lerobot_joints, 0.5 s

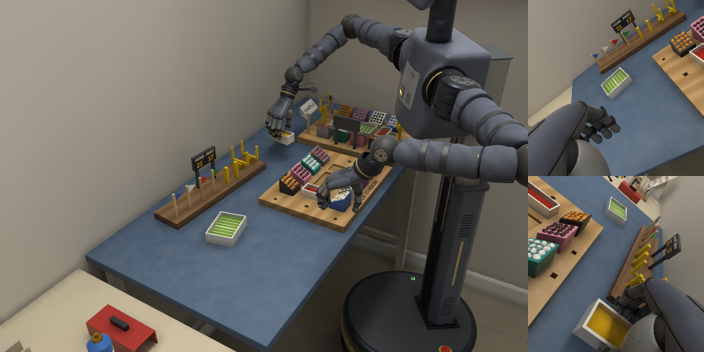R joints 92 73 -119 105 104 -30 -33, 480 -313 111, 0 -1 -100, 63 77 -1, 39, tips 16 20 124, 21 75 125, 4 74 125, -13 73 122, -28 72 109. L joints 97 100 -106 134 79 -47 6, 381 330 214, 0 0 -100, -87 50 0, 62, tips 15 -9 124, 21 -85 125, 5 -85 125, -12 -85 122, -28 -88 109. Torso joints 803. Base. Camera 622 1395 976, -3 -85 -53, -100 6 -3
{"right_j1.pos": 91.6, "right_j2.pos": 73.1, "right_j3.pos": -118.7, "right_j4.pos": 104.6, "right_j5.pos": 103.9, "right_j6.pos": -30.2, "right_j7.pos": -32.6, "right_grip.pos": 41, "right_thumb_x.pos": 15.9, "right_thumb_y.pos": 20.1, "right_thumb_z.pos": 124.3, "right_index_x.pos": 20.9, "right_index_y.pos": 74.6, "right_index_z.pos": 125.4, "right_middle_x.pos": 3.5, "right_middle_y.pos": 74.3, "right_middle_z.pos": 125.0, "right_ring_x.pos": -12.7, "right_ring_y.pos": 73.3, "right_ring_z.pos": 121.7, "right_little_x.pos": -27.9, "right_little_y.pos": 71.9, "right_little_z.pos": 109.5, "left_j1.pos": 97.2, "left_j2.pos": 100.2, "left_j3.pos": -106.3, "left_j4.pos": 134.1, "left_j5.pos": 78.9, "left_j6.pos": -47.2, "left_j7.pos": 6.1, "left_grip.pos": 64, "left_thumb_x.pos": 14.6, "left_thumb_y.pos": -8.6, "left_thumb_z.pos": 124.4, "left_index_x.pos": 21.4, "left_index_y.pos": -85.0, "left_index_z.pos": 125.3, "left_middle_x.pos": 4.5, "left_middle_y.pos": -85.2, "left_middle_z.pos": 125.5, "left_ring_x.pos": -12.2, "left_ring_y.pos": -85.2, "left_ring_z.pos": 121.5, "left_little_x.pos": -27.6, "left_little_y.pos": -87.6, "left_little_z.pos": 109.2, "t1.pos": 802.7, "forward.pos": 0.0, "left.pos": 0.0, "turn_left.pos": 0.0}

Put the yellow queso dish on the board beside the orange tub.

{"right_j1.pos": 86.1, "right_j2.pos": 69.6, "right_j3.pos": -108.7, "right_j4.pos": 101.7, "right_j5.pos": 122.2, "right_j6.pos": -52.2, "right_j7.pos": -74.6, "right_grip.pos": 26, "right_thumb_x.pos": 15.8, "right_thumb_y.pos": 34.2, "right_thumb_z.pos": 121.3, "right_index_x.pos": 20.8, "right_index_y.pos": 66.4, "right_index_z.pos": 124.2, "right_middle_x.pos": 3.6, "right_middle_y.pos": 70.4, "right_middle_z.pos": 124.1, "right_ring_x.pos": -12.5, "right_ring_y.pos": 71.4, "right_ring_z.pos": 121.2, "right_little_x.pos": -27.9, "right_little_y.pos": 71.7, "right_little_z.pos": 109.4, "left_j1.pos": 97.2, "left_j2.pos": 100.2, "left_j3.pos": -106.4, "left_j4.pos": 134.1, "left_j5.pos": 78.8, "left_j6.pos": -47.1, "left_j7.pos": 6.2, "left_grip.pos": 64, "left_thumb_x.pos": 14.7, "left_thumb_y.pos": -8.7, "left_thumb_z.pos": 124.3, "left_index_x.pos": 21.4, "left_index_y.pos": -85.2, "left_index_z.pos": 125.3, "left_middle_x.pos": 4.6, "left_middle_y.pos": -85.4, "left_middle_z.pos": 125.5, "left_ring_x.pos": -12.2, "left_ring_y.pos": -85.4, "left_ring_z.pos": 121.5, "left_little_x.pos": -27.3, "left_little_y.pos": -87.2, "left_little_z.pos": 109.1, "t1.pos": 803.4, "forward.pos": 0.0, "left.pos": 0.0, "turn_left.pos": 0.0}
